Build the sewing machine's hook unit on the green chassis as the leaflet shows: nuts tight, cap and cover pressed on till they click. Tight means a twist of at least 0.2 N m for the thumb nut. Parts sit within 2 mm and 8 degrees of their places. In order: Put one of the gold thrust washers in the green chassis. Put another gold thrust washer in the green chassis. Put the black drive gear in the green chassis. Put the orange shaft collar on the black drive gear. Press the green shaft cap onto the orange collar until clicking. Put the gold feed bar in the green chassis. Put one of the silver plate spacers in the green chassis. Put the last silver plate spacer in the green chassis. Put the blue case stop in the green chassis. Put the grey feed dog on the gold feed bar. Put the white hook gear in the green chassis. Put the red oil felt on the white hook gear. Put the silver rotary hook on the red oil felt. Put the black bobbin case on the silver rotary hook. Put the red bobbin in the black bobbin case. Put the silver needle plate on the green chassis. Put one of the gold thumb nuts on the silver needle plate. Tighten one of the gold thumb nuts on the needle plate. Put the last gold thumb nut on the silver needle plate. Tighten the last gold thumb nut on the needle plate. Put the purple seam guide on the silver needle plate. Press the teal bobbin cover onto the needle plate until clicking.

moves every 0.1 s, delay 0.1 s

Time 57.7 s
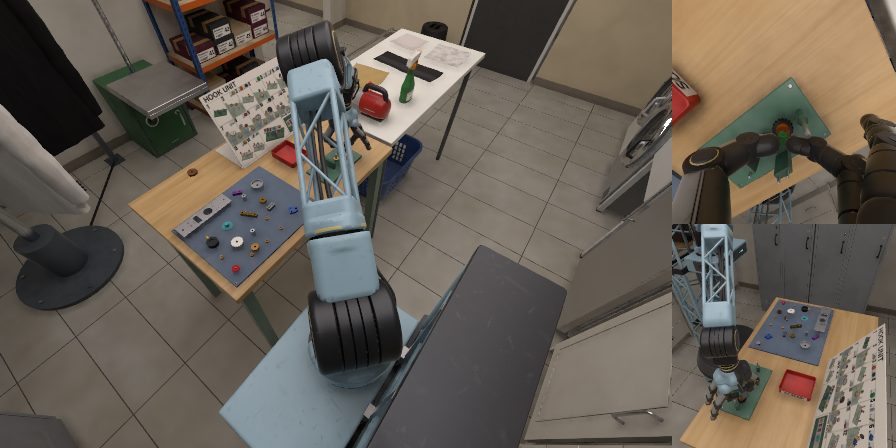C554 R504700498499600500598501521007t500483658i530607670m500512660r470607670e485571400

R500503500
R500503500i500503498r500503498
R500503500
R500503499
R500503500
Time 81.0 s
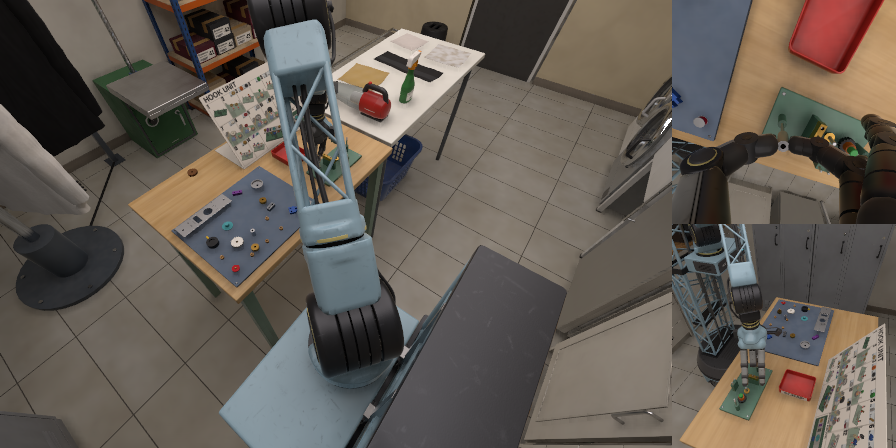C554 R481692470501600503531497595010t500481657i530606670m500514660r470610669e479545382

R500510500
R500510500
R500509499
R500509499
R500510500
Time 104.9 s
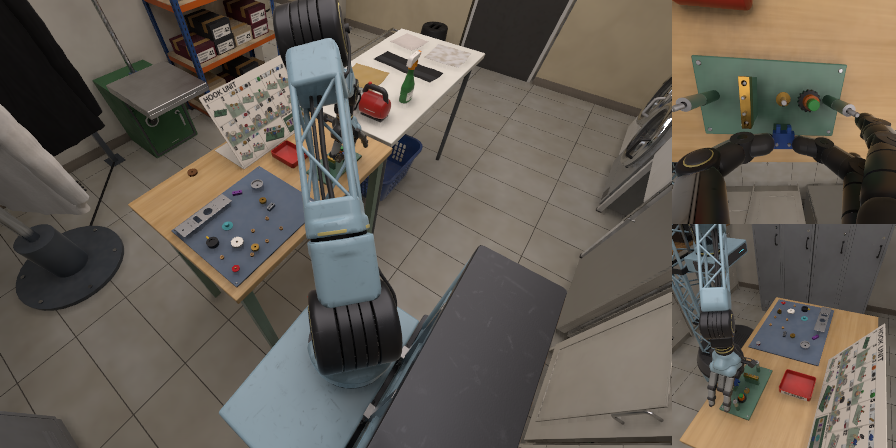C554 R507700483503600505562494578022t500476658i530600673m500520660r470600674e487557393

Rt500498500m500502500
Rt500498500m500502500
Rt500499500i500508496m500502500r500508496
Ri500516491r500515491
Ri500518489r500516489
Ri500514490r500515489
Ri500509493r500510492
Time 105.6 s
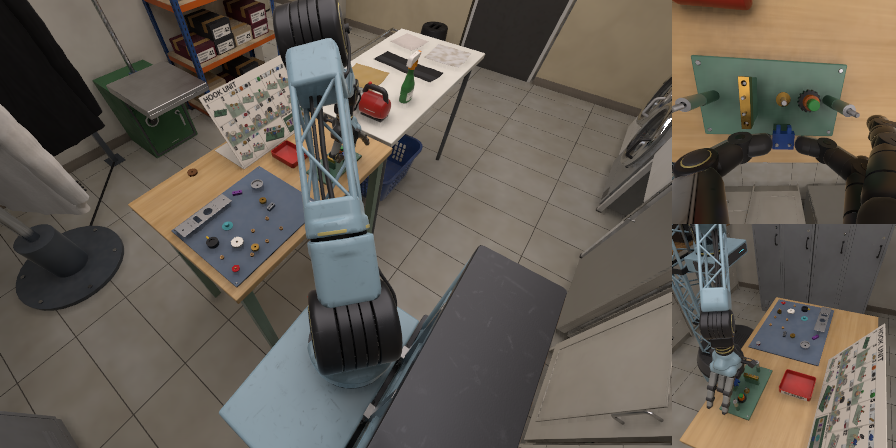C554 R507700483503600505562494578027t500474658i530614665m500523660r470613666e487557393

Ri500506495r500507495
R500494500
R500485500i500502498
R497475497t500497500m500503500
R492468493t500496500m500505500
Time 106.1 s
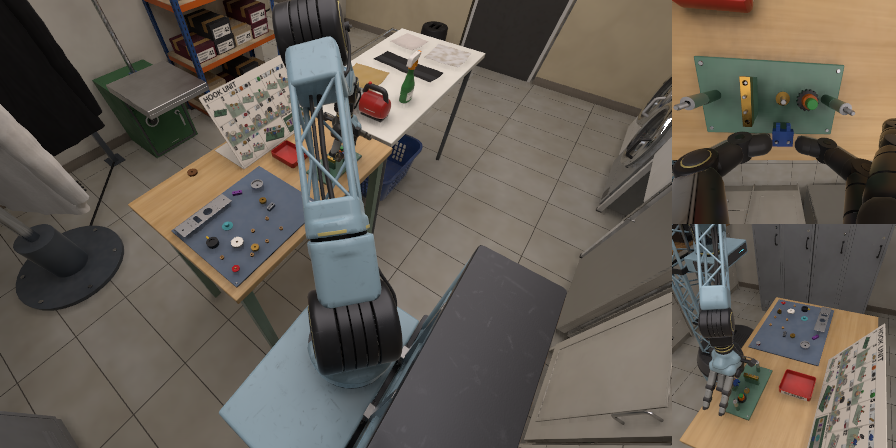C554 R507697483503600505562494578027t500474658i530624658m500523660r470624657e487556392

R480471484499499500500r500500499
R465483472
R454493463499498500500r500501499
R451498460499498500500
R452499460498498501500
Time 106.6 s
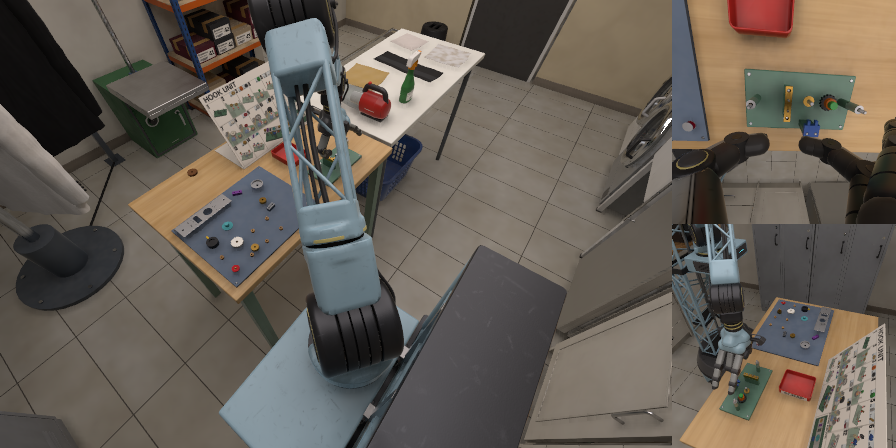C554 R493686472503600505561494579035t500470658i530625657m500528660r470624657e480543381

R452500460498498501500
R451500461498497501500
R450500460498497501500
R451501460498497501500
R452502461
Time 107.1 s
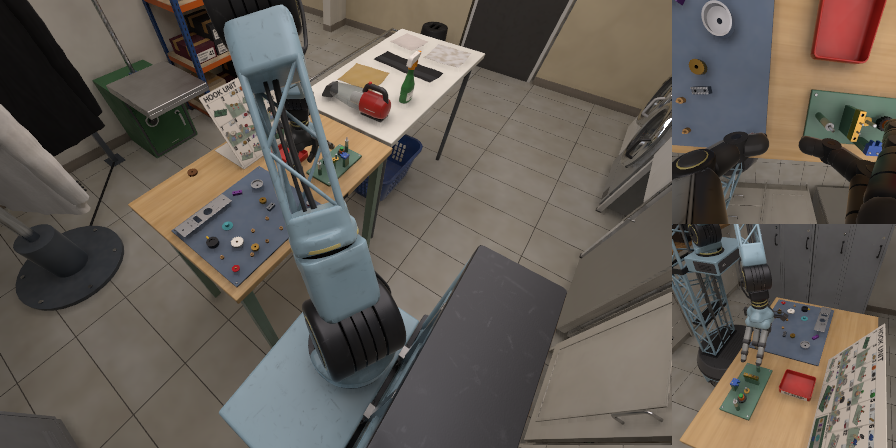C554 R467686451501600503557497582036t500470658i530625657m500528660r470625657e468535368

R453507461499498500500
R454514463499497500500
R460523468498498501500
R471530476498499501500
R483531485
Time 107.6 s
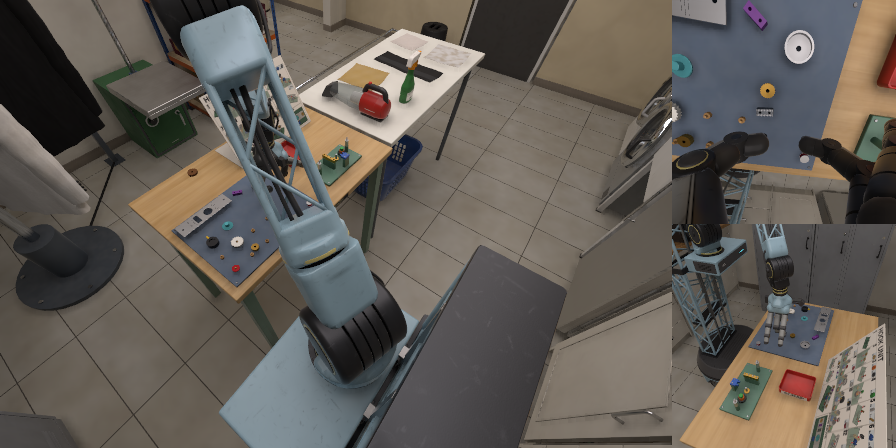C554 R442692431501600501554499584036t500470658i530625657m500528660r470625657e455533360

R491527492500499500500
R497518498500499501500
R500508500
R501502500
R500500499
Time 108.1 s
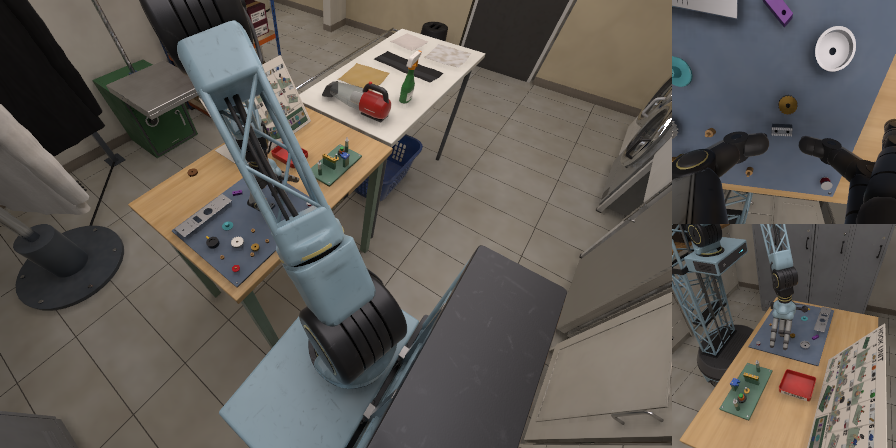C554 R437704427500600500552500585036t500470658i530625657m500528660r470625657e451539364

hold
hold
hold
hold
R500506499
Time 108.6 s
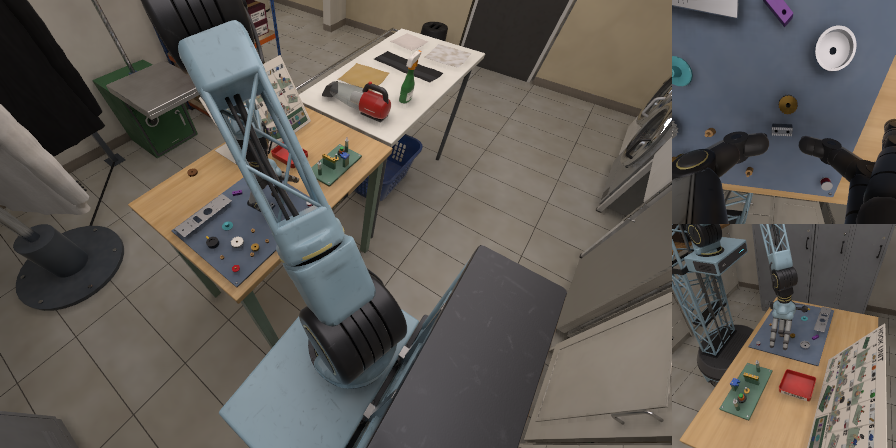C554 R437704427500600500552500585036t500470658i530625657m500528660r470625657e451539364

R500512498
R500515498
R500513499
R501510500
R501507500
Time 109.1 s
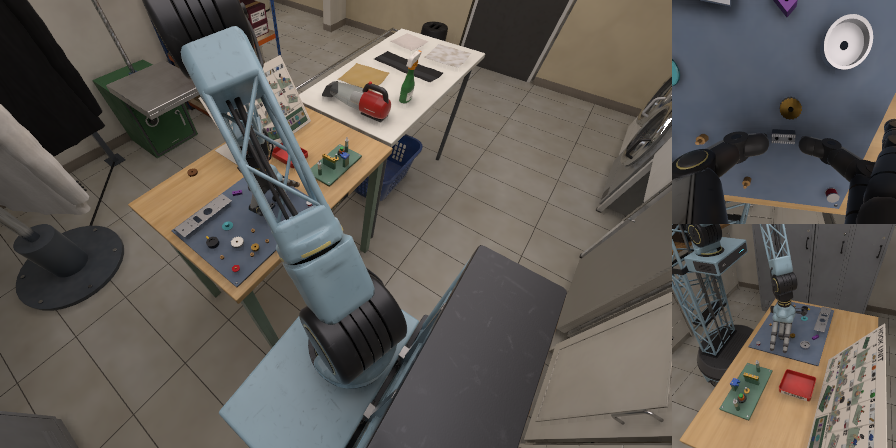C554 R437710426500600500552500585036t500470658i530625657m500528660r470625657e450542367

R500504500
hold
hold
Rt500503500m500498500
Rt500506500m500495500
Rm500495500
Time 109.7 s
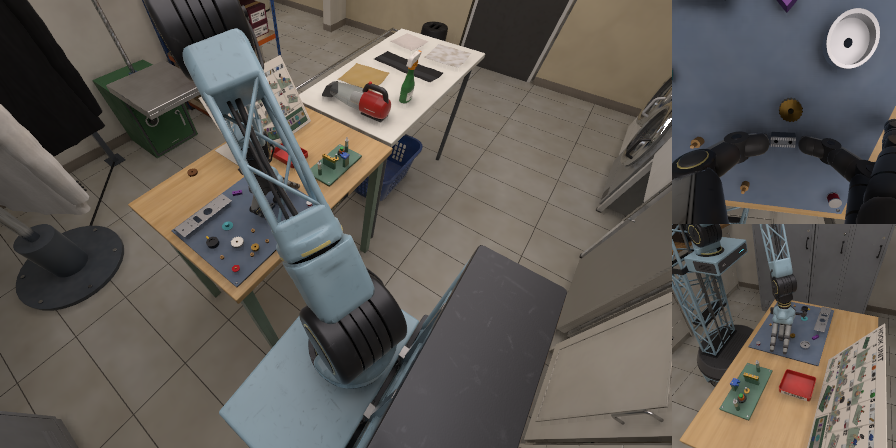C554 R437712426500600500552500585034t500471658i530625657m500527660r470625657e450544368

Rm500495500
Rt500498500m500495500
Rt500499499i500499501m500497499r500499501
Rt500501498i500493506m500495497r500493506
Rm500497497
Rt500504498i500492506m500496498r500492506
